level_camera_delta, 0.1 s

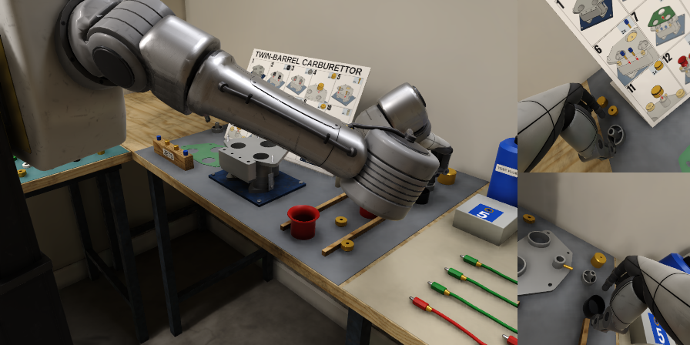R 376 484 913, 0 100 0, 90 0 43, 31, tips 13 18 134, 17 83 135, 7 47 80, -11 44 71. L -148 480 1392, 0 100 0, -76 0 -65, 31, tips 13 -18 134, 16 -84 135, 7 -47 80, -11 -43 71. Base. Camera 537, -1 45 89, 100 2 0

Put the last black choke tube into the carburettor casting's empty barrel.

R500505500t500500500i500500500m500500500r500500500 L500500500500500500498t500498500i500502500m500500500r500500500
